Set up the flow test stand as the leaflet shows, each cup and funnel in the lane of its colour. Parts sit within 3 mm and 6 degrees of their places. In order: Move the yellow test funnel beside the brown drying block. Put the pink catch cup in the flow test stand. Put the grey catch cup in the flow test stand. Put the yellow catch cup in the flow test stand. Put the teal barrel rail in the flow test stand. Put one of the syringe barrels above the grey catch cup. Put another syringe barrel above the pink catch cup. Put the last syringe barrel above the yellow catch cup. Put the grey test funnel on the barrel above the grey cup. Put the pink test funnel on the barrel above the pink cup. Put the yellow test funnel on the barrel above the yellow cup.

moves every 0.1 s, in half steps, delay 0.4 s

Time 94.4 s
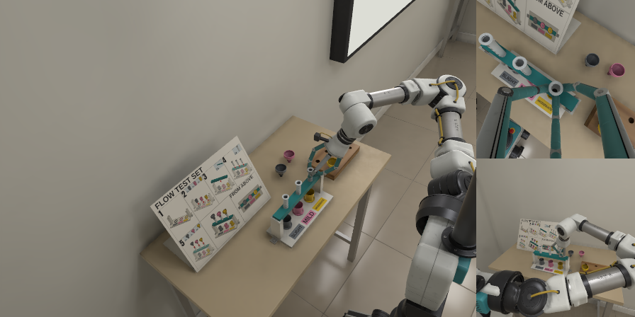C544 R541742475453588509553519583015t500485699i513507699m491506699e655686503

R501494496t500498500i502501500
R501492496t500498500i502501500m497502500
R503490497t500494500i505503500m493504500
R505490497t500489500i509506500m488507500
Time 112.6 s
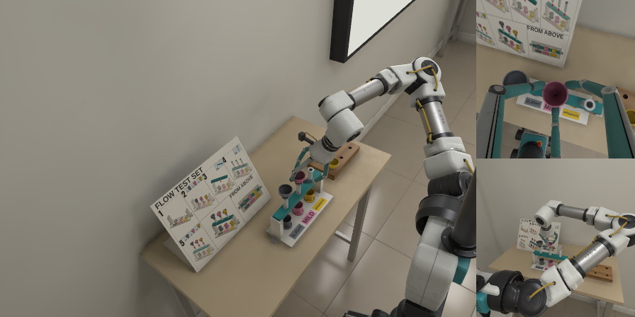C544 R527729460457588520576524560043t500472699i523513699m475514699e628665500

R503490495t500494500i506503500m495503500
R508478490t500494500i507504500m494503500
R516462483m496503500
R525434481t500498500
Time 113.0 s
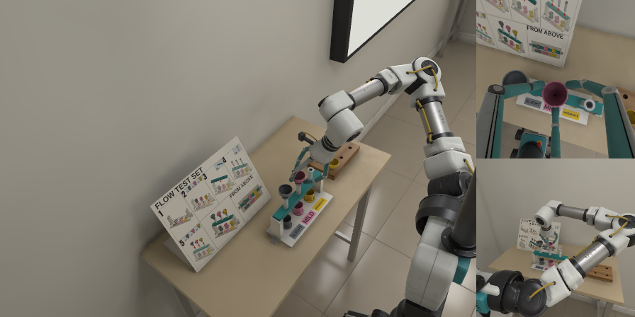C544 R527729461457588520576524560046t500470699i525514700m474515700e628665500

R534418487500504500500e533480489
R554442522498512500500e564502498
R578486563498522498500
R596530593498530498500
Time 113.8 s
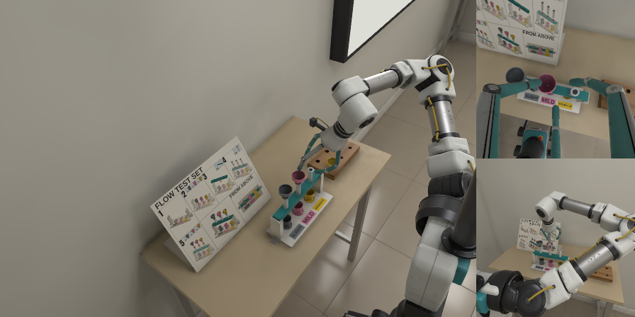C544 R537718464458588522580524554061t500463699i532518700m468518699e637663499

R597576600502542498500e607598487
R594578595504540499500
R584582584504534501500
R560586563504528501500
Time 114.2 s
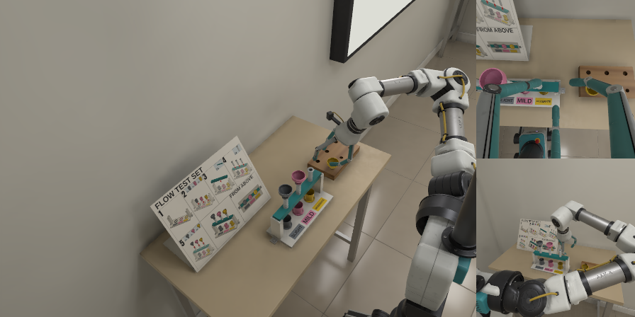C544 R554729483464589530590524536061t500463699i532518700m468518699e655678502

R534588542504520501500
R509574525502512500500
R496558516502508500500
R494532509
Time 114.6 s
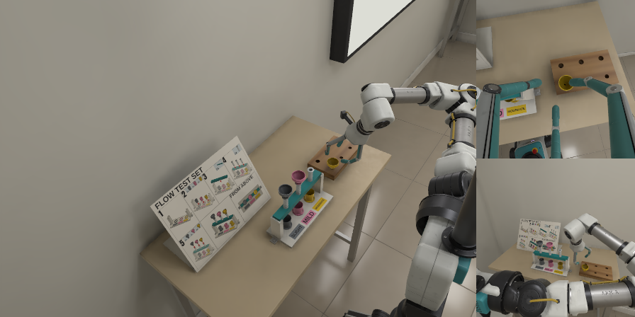C544 R569742499471588538596524517061t500463699i532518700m468518699e671693499

hold
hold
hold
hold
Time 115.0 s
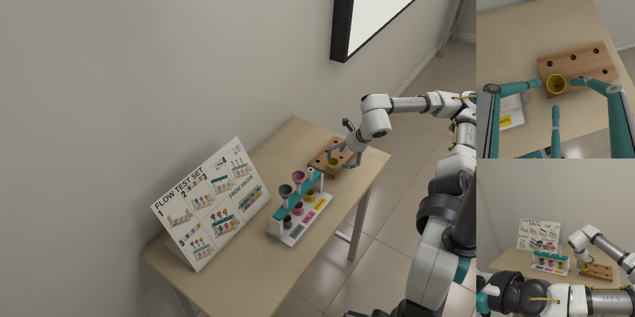C544 R572754504474588541596525510061t500463699i532518700m468518699e676700497

R493518505500500498500
R489538514
R485550519
R485548521
R488536516
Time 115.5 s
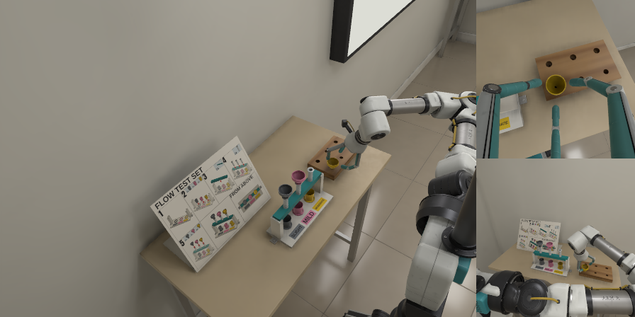C544 R571756505474587541596525509061t500463699i532518700m468518699e675701498

R492526510
hold
R498504500
hold
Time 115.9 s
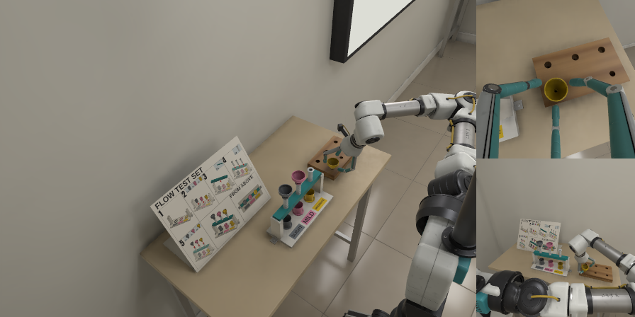C544 R569763508475588541597524509061t500463699i532518700m468518699e674701498

hold
Rt500505500i495498500m504497500
hold
Rt500505500i496497500m504497500
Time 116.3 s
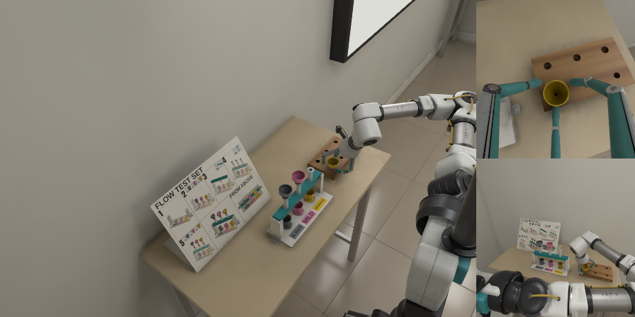C544 R568766510474588541597524509061t500463699i532518700m468518699e673701499

Rt500505500i496497500m504498500
Rt500505500i496497500m504498500
Rt500505500i495498500m504498500
Rt500505500i495497500m504498500
Rt500501499i497498499m502499499
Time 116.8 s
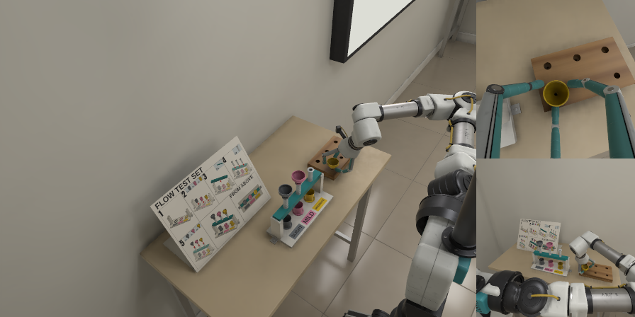C544 R568766510474588541597524509050t500469699i527516700m473516699e673701499

R501496496
R501490496
R501482496t500501500i498499499
R498474498m502499500
R497464495
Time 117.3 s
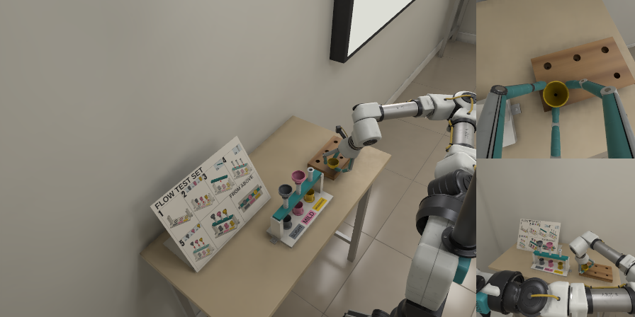C544 R568766510474588541597524509043t500473700i524514700m475514700e673701499

R494450490500498500500i498499500
R483430476500494500500
R467414456500490500500e469456509
R451400436498482498500e451438516
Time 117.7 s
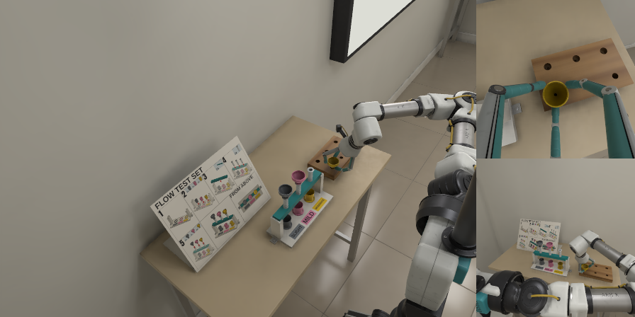C544 R568764510474588541597524509043t500472699i524514699m475514699e673701499

R437392422498474498500e440424513
R431388413498468498500e436422510
R429386406500464500500e434420504
R427388406500464500500
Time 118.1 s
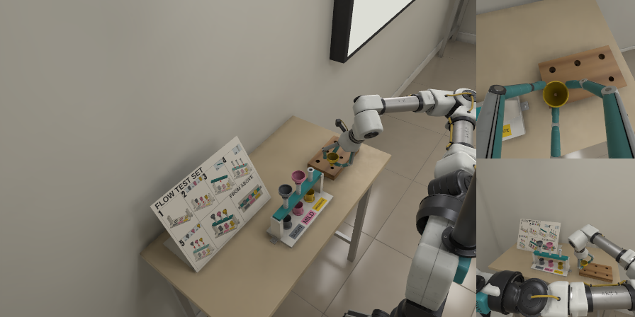C544 R566755507473588540596524512043t500472699i524514700m475514699e670697500

R429394406500464502500
R433406413500470502500
R441422423500476502500
R454452439500482502500e459460491
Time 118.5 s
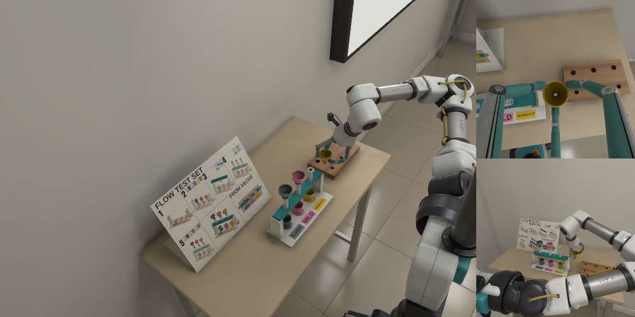C544 R555737494468588535594523527043t500472699i524514700m475514699e659683502

R470486459500488502500
R484508478
R496512491
R499506496500498500500
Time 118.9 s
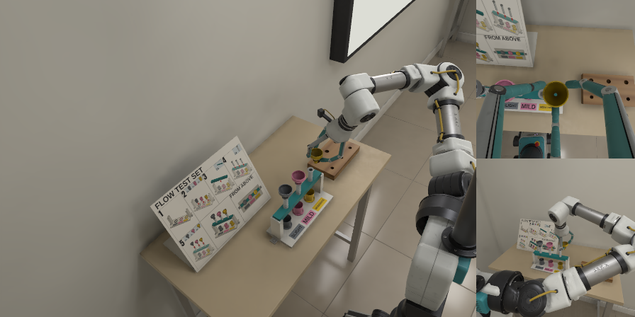C544 R544722479462588529587523543043t500472699i524514700m475514699e647671501

hold
hold
R501498496
R501500496
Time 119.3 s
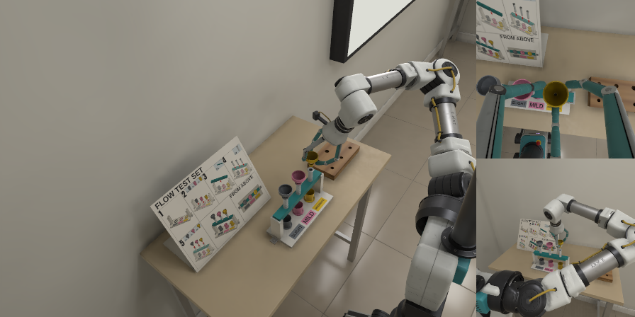C544 R539721474460588527585524547043t500472699i524514700m475514699e643668500

R500508498
R500516500500500498500
R500520502
R498520500
R498518498m502498499
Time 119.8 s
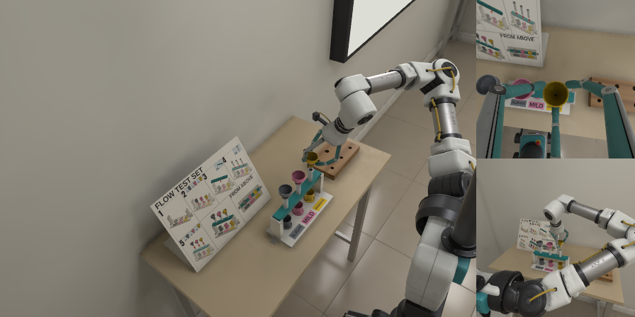C544 R539721474460588527585524548043t500472699i524514700m475514699e643668500

R501518496
R501520496
R501520496m502499500
hold
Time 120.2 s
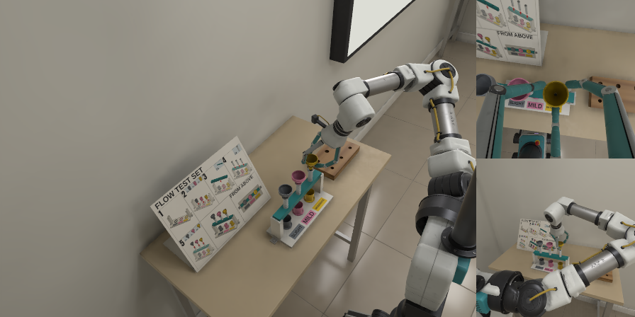C544 R539725475461588527585523548043t500472699i524514700m475514699e643669501

hold
R501500496
hold
hold
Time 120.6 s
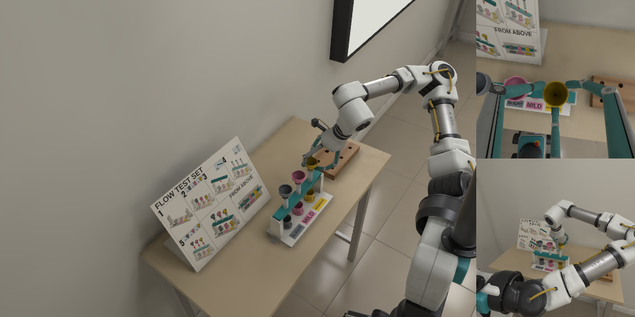C544 R539728475461588527585523548043t500472699i524514700m475514699e642670501

Ri498498499
Ri499499500m502500500
Rt500501500m501500500
R500500498t500499500i500501500m499500500
R500498498t500498500i501501500m498500500
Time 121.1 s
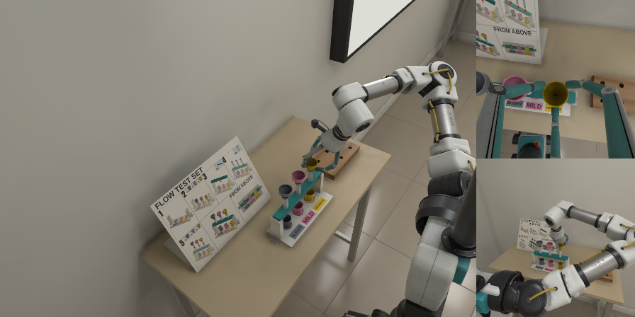C544 R539729475461588527585523548043t500472699i524514700m475514699e642671501

Rt500497500i502501500m498501500
R501494496t500497500i503502500m498502500
R501490494t500494500i506504500m495503500
R509478488i505503500m496503500
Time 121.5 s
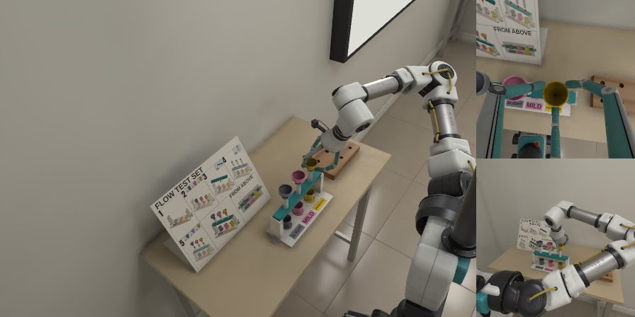C544 R539729475461588527585523548045t500472699i524514700m474514700e642671501

R517460479
R525428471e517476487
R531402464e517464481
R531384464
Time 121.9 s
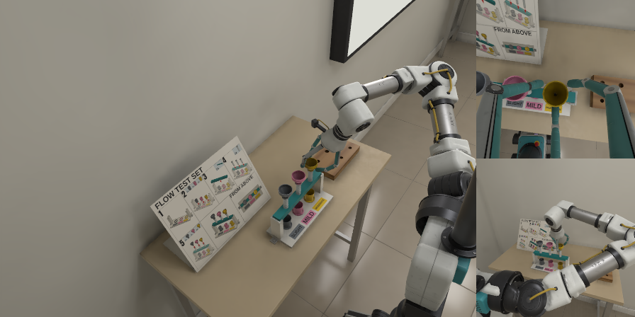C544 R539728475461588527585523548055t500466699i529517700m470516700e642671501

R530382466500500498500
R523396472
R517416477
R512446484
